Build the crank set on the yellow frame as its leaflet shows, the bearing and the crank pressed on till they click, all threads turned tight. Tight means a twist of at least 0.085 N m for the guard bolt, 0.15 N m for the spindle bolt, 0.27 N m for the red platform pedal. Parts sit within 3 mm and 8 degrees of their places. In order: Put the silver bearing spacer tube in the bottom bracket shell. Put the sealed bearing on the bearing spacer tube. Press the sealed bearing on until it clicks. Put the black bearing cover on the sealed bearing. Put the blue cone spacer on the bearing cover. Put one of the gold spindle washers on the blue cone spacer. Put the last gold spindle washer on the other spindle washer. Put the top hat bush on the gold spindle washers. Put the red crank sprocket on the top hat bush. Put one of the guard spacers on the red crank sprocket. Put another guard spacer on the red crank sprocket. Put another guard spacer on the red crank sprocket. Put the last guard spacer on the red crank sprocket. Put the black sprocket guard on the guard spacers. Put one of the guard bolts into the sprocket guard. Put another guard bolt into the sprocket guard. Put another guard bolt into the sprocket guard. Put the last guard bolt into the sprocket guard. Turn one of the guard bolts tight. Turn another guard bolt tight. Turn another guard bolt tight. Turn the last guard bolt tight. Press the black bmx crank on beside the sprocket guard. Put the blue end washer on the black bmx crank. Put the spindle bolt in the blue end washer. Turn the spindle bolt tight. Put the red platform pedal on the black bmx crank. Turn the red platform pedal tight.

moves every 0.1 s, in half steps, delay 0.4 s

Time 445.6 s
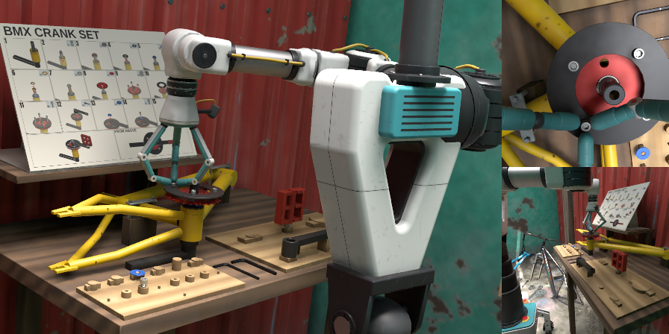C513 R470602621500600500510500401012t500487667i511506667m489506667e560533636

hold
R500498496500504500500t500505500i496498500m504498500
R500498496500512500500t500505500i500501500m499501500
R500498498500548500500t500501499i498499499m502499499
R502498498500588500500t500502498i495497497m505497497e504498502
R502498496500616502500t500502498i494496497m507496497
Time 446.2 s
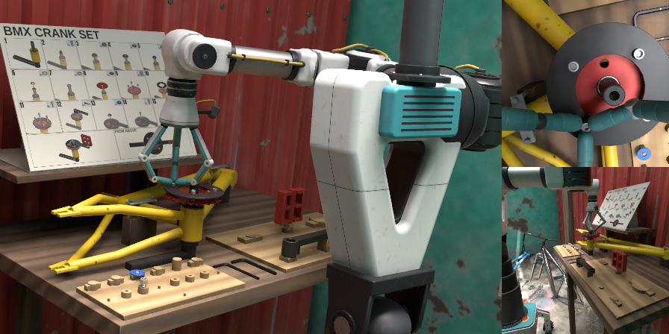C513 R470602621500600500510500400005t500491667i508504667m492504668e560533636

R500498498500626502500t500504498i492497496m508496496
R500500498500628500500i492496496e500498500
R500500498500628500500t500505497i491496495m509495495
R500500496500628500500t500506496i491495494m510495494
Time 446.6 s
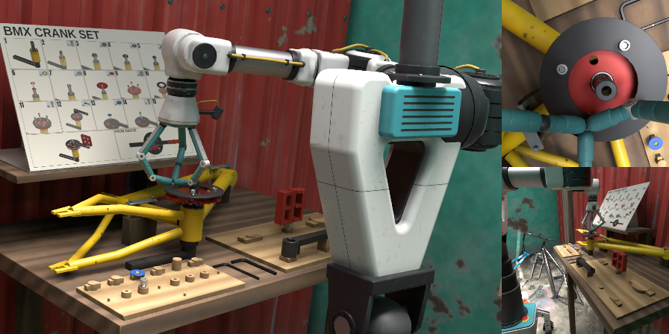C513 R470602621500600500483500401003t500493666i508504667m492505667e560533636

R502500496500630500500i490495494m511494494e500498500
R502500496500630500500
R500498496500630500500t500508496i489493493m513494493
R500500496500628502500
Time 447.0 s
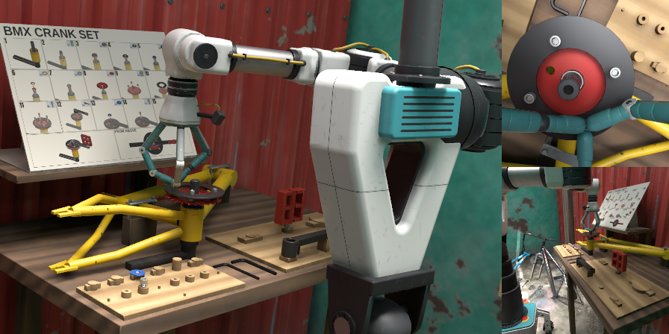C513 R470602621500600500418500443003t500493666i507504667m492504667e561532636

R500500498500628502500t500508495i489492492m514495492e504498502
R500500498500628502500
R502498496500628500500
R502498496500628500500
